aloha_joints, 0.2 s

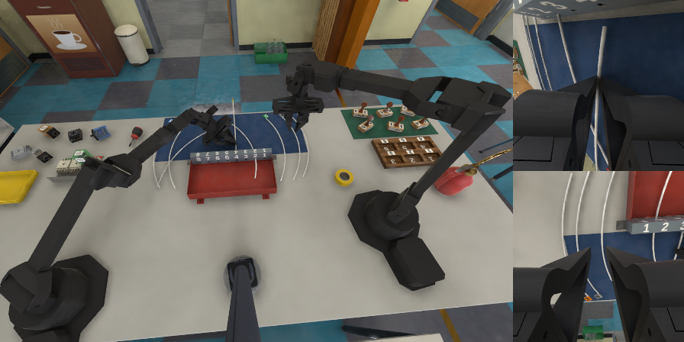R joints 34 6 96 1 77 42, 381 -253 148, 0 2 -100, 16 99 2, 16. L joints 41 66 30 42 65 20, 484 -61 16, -13 -69 -72, 10 71 -70, 2. Camera -91 -16 654, 55 -13 -83, -23 -97 0
[0.715, 1.152, 0.525, 0.729, 1.129, 0.351, 0.03, 0.586, 0.113, 1.678, 0.016, 1.340, 0.738, 0.24]

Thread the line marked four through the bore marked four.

[0.710, 1.144, 0.569, 0.777, 1.121, 0.314, 0.00, 0.586, 0.113, 1.678, 0.016, 1.340, 0.738, 0.24]
